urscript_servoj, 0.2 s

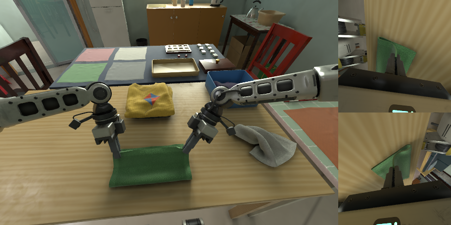R joints 92 42 -121 101 -46 52 131, 348 -91 811, -37 54 -76, -89 2 45, 3. L joints 75 39 -92 97 103 -90 -33, 354 142 812, -45 -9 -89, 89 -2 -45, 3. Torso joints 358. Base. Head -6 46. Camera 120 -8 1233, 69 -7 -72, -10 -99 0
servoj([1.6082, 0.7413, -2.1097, 1.7706, -0.8043, 0.9095, 2.2847]) # right
rq_move(248) # right
servoj([1.3166, 0.6814, -1.6068, 1.6889, 1.7996, -1.5702, -0.5765]) # left
rq_move(249) # left
set_torso([0.358])
set_base([0.000, 0.000, 0.0000])
set_head([-0.1013, 0.7983])

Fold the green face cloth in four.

servoj([1.5988, 0.7267, -2.1059, 1.7420, -0.7899, 0.9310, 2.2806]) # right
rq_move(255) # right
servoj([1.3120, 0.6692, -1.6080, 1.6567, 1.8101, -1.5819, -0.5942]) # left
rq_move(255) # left
set_base([0.000, 0.000, -0.0002])
